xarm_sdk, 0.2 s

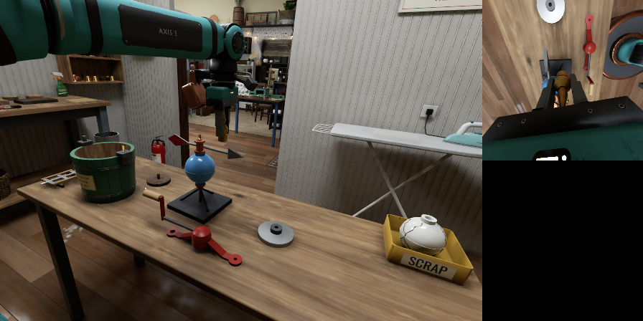R 590 127 309, 0 0 -100, -87 -50 0, 28. Camera 206 -389 471, 62 69 -36, 76 -65 5
arm.set_servo_cartesian([590.4, 127.0, 309.2, -179.9, -0.2, -60.0])
arm.set_gripper_position(217)

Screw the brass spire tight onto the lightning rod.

arm.set_servo_cartesian([590.7, 173.7, 322.4, -179.9, 0.0, -37.5])
arm.set_gripper_position(140)
